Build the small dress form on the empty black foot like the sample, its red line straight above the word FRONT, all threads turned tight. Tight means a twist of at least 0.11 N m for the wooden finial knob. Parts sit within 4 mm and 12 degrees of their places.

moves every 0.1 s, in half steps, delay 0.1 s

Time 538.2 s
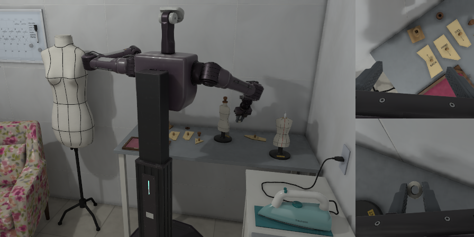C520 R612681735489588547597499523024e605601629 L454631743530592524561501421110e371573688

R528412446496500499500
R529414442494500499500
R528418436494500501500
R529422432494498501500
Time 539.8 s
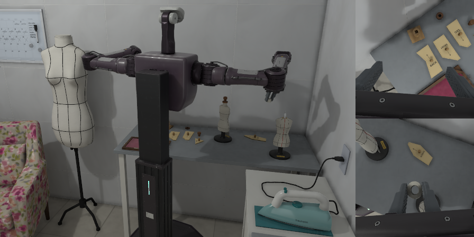C520 R639627667491591541597500523024e607574573 L454631743530592524561501421110e371573689

R527504399506500501500
R527512401506500503500e464474444
R529520412504500503500e469464458
R530522428504500501500e477464473
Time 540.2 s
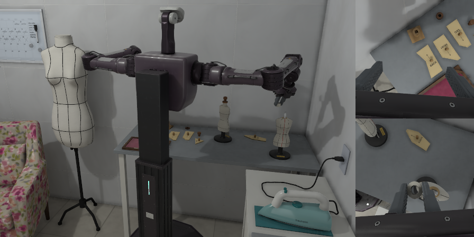C520 R645629644489589545597500523024e599568561 L454631743530592524561501421110e371573689

R530516457e493486493
R529510485502500498500
R522500510502500500500
R516492523502500500500e518504524
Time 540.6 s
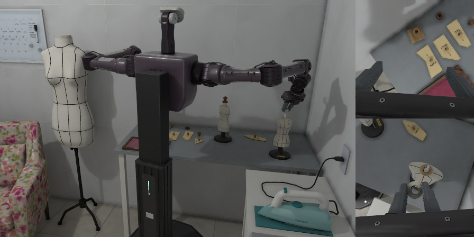C520 R651633637489588546597500523024e598566560 L454631743529592524561501421110e371573689

R507492516e511498516
hold
hold
hold
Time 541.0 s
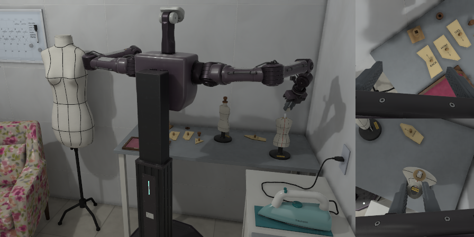C520 R654632640489588547597500523024e600566563 L454631743529592524561501421110e371572689

hold
hold
R498500502
hold
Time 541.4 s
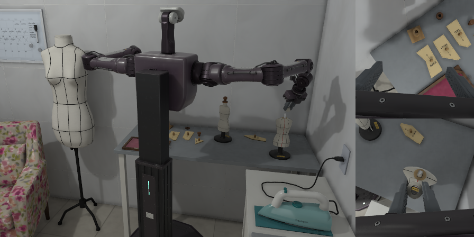C520 R654632640489587547597500523024e601567563 L454631743529592524561501421110e371572689

R496498501
hold
hold
hold
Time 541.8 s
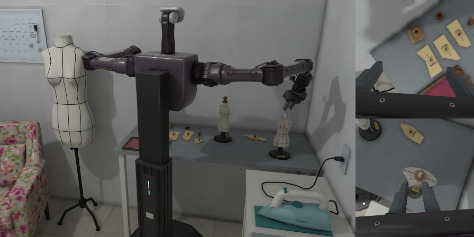C520 R654632640489587547597500523024e601567563 L454631743529592524561501421110e371572689

R500500512
R501500527
R502500533
R500502531
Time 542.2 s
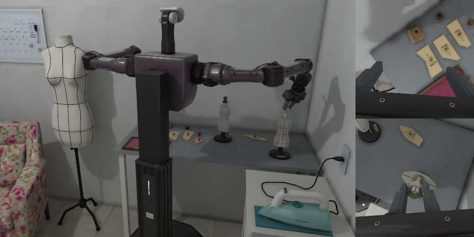C520 R654632645489587547597500523024e603569567 L454631743529592524561502421110e371572689

R500508522
R500514512
R497520504
R498522500
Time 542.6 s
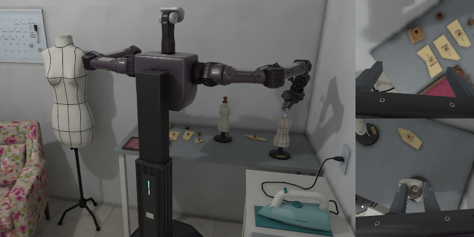C520 R655636649489588547597500523024e604570569 L454631743529592524561501421110e371572689

R498518500
R496514499
R496512499
R498508498
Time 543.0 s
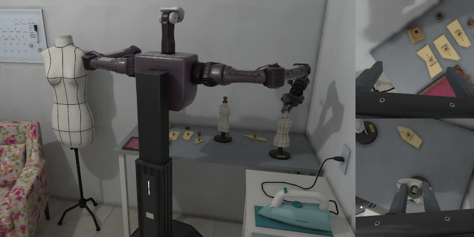C520 R655639649489587547597500523024e604570569 L454631743529592524561501421110e371572689

R498508498
R498512498
R498516500
R496518497
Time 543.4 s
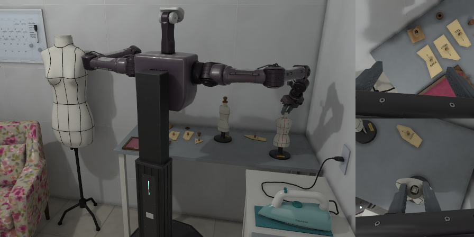C520 R655642649489588547597500523026e605571569 L454631743529592524561501421110e371572689

R496518499500500500506
R498514498500500500515
R498508498
R498502500
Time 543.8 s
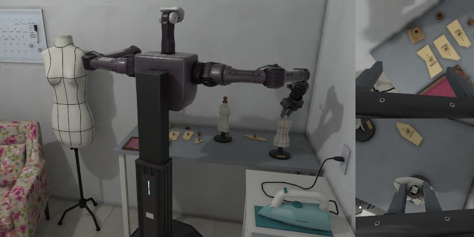C520 R655645649489587547597500523027e605571570 L454631743529592524561501421110e371572689

R496500499
hold
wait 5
R496498497
hold
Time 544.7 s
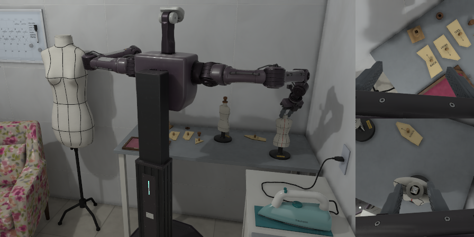C520 R655646649489588547597500523041e605571569 L454631743529592524561501421110e371572689

hold
hold
R500484490
R502468480
R500456478
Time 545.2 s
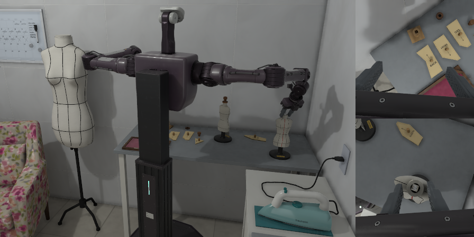C520 R655642647489588547597500523041e604570568 L454631743529592524561501421110e371572689

R493448482
R476436498
R458428519
R442426536502500500500
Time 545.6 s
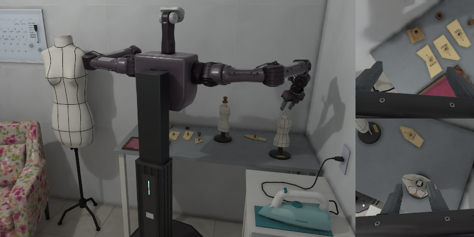C520 R651629647489587547597500523041e602567565 L454631743529592524561502421110e371572689

R432428546504500501511e492486490
R429436552506500501500e491478492
R424444557508500501500
R422450559508500501500
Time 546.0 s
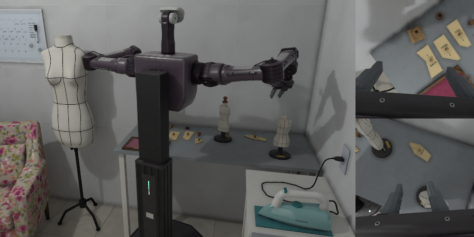C520 R636615658489586551597499523052e600564563 L454631743529592524561501421110e371573689

R422454561507500503500
R421462565507500503500
R420470567508500501500
R417476566508500501500
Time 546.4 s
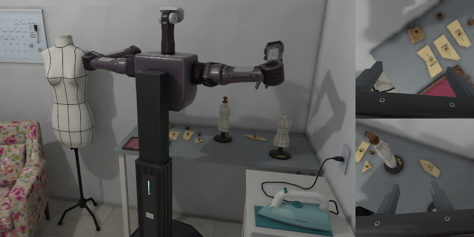C520 R618607673488583555597499522052e603567567 L454631743529592524561501421110e371573689

R415480563508500501500
R415488563507500503500
R417496566507498503500
R417504566506498501500e530542577
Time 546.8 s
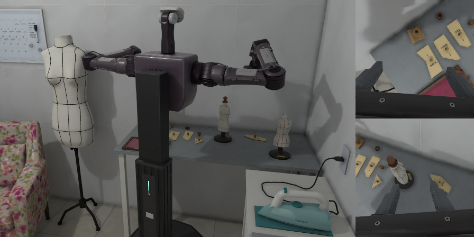C520 R600604688486579559597500523052e609575578 L454631743530592524561501421110e371573689

R417510566504500501500e525536584
R417516564504500501500e519526585
R417524562e514514580
R420530560e509510585
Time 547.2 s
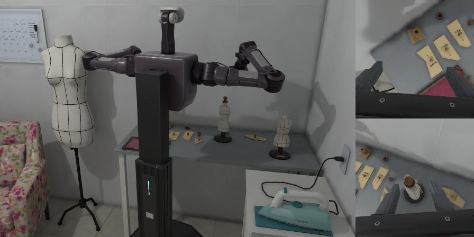C520 R582608703486578561597500523052e613581596 L454631743530592524561501421110e371572689

R422536559e504510588
R424542557e498510587 Le501496504
R429546556e487516589
R429552554498500500500e483524588
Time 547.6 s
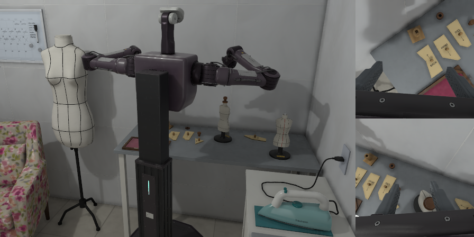C520 R565617717486578561597500523052e613583616 L454631743530592524561501421110e371572689

R432558550496500499500
R434562549496502499500
R436566547496500499500
R439570546494500499500
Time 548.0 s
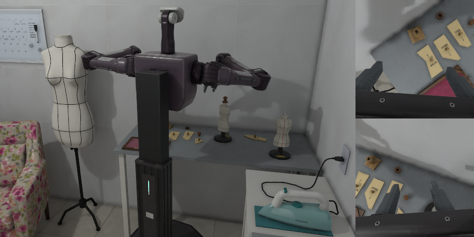C520 R550632729487580558597500523052e607590634 L454631743530592524561501421110e371572688

R443574542494500499500
R446576541494500499500
R450580539494500497500
R452582538494500497500e448540549
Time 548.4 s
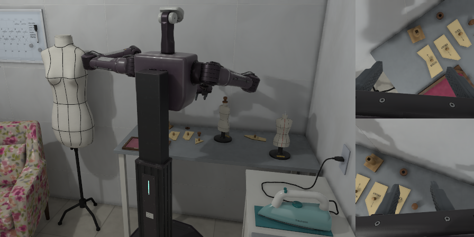C520 R537649739488584553597499523052e597597648 L454631743530592524561501421110e371572688

R455584534494500499500
R459586535494500499500
R461588533494500499500
R465592532496500499500
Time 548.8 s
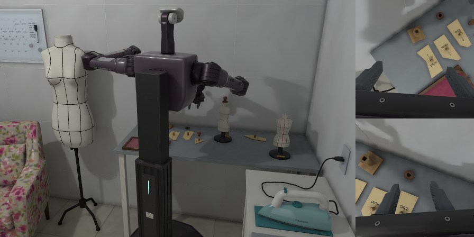C520 R527669748489587549597499523052e585605657 L454631743530592524561501421110e371572688

R470592531498500500500
R476588528
R483580525500500502500
R490562519
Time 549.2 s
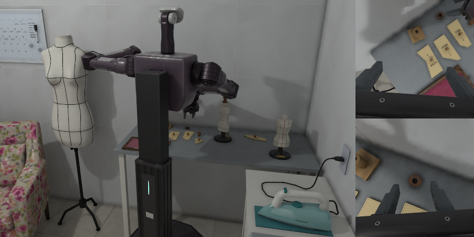C520 R521689755490588547597499523052e573611662 L454631743530592524561501421110e371572689

R498540512
R502518502
hold
hold
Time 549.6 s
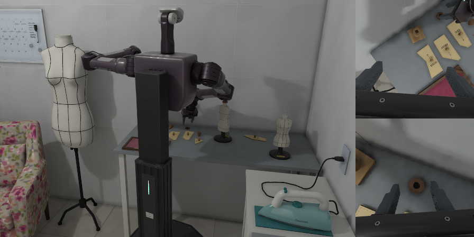C520 R520695757489587547597500523052e570612663 L454631743530592524561501421110e371572689

hold
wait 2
R503498496
R505498497
hold
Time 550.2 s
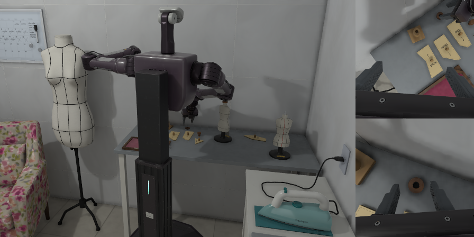C520 R520695757489587547597500523052e570612663 L454631743530592524561501421110e371572689

hold
hold
R499512504
R498526510
R498538510
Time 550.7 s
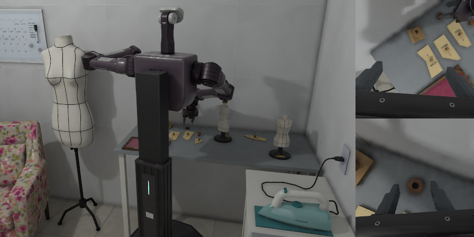C520 R521697758489587547597500522052e567613664 L454631743530592524561501421110e371572689

R499544506
R498536500
R501522496
R501510496
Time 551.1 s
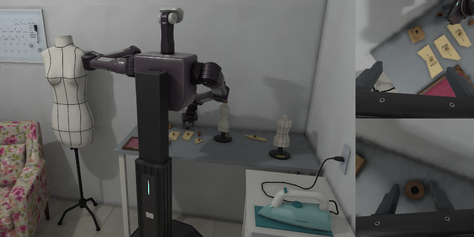C520 R520705759489588547597500523052e562615665 L454631744530592524561501421110e371572689

hold
hold
R501498496500500500479
hold
R500498498
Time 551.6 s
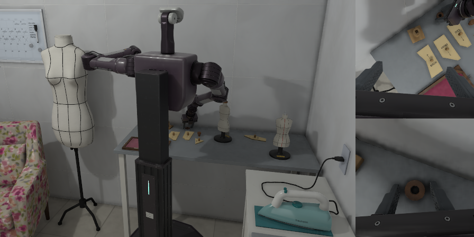C520 R520706759489587547597500523052e562616665 L454631743530592524561501421110e371572689

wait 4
R501498496500500500495
hold
hold
R501482496
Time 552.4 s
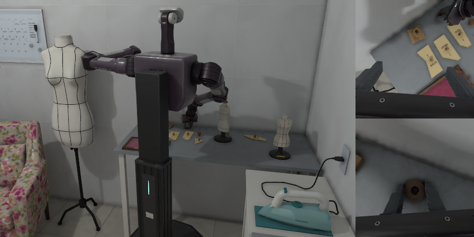C520 R520706759489588547597500523035e562615665 L454631743530592524561501421110e371572689

R503460496
R505436495
R508416491
R515404486
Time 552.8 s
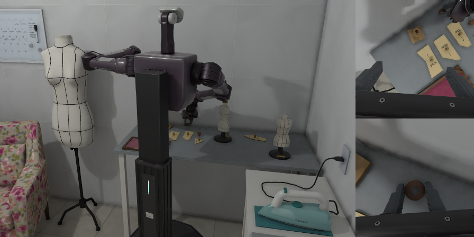C520 R521693759489587547597500523035e569611664 L454631743530592524561501421110e371572689

R519398483
R524396478502500500500
R529398473
R536402468
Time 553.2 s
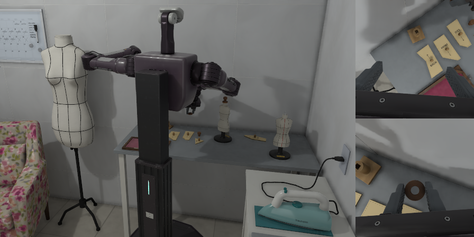C520 R526671754489587549597500523035e580604661 L454631743530592524561501421110e371572689

R539406467
R544408461
R547412456
R552416453
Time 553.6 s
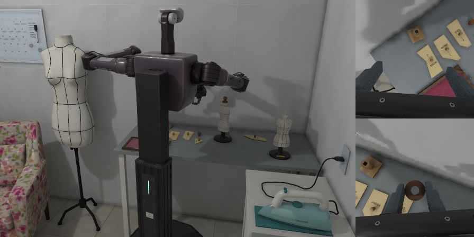C520 R535651746489587549597500523035e591596656 L454631743530592524561501421110e371572688

R556420451e547452464
R559426446e553426457
R562432442e553420447
R564436439e549424436
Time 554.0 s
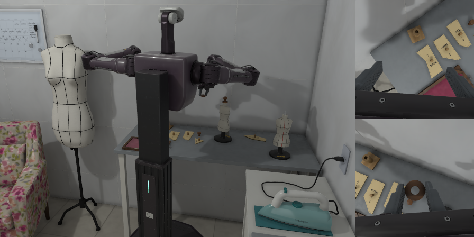C520 R548634735489587549597499523035e602582645 L454631743530592524561501420110e371572688

R565440435e542440428
R569446434e537452420 Le503496505
R572452432e533468413
R572460430e524482413
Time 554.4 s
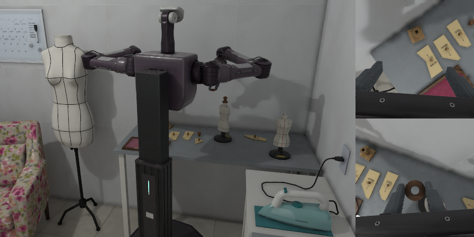C520 R563622721489587548597500522035e611571627 L454631743530592524561501420110e371572688

R572464428500500500500e518498412
R575470426
R577476425
R577482425
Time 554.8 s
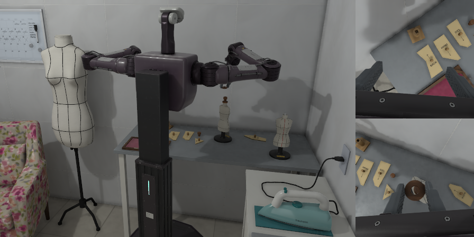C520 R578616707489587549597500522035e614571610 L454631743530592524561501421110e371572688

R575486425
R575492425
R575496425
R575502425
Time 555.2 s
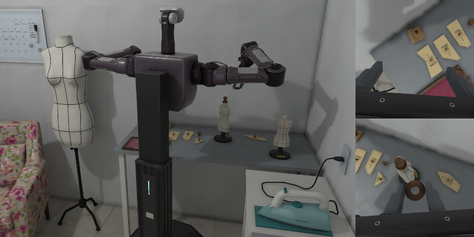C520 R597613688489587549597500523035e611573584 L454631743530592524561501421110e371572689

R575508425
R575510425
R573514424
R573518424498500500500
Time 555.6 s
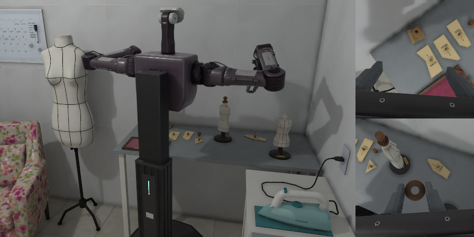C520 R614616672489587549597500523035e604574569 L454631743530592524561501421110e371572689

R573522426
R572526428
R570530428e477482471
R570534428e480470476
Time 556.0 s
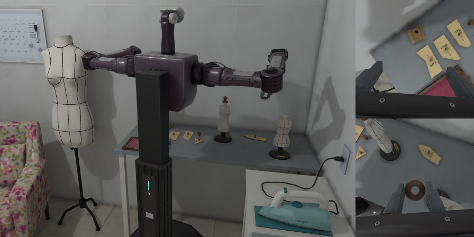C520 R630622655488587548597500523035e599572560 L454631743530592524561501421110e371572689

R570534432e486470485
R566534439
R563534447
R547526464
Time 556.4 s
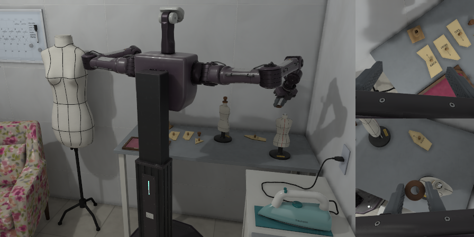C520 R646630642489587548597500523035e597568559 L454631743530592524561501421110e371572689

R532516480
R514506490498500498500
hold
R496496499
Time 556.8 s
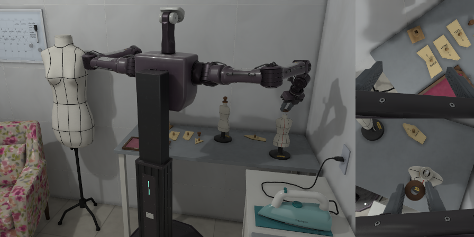C520 R650632639489587547597500523035e598568560 L454631743529592524561502421110e371572689

hold
R500498502
R505498515
R511500528
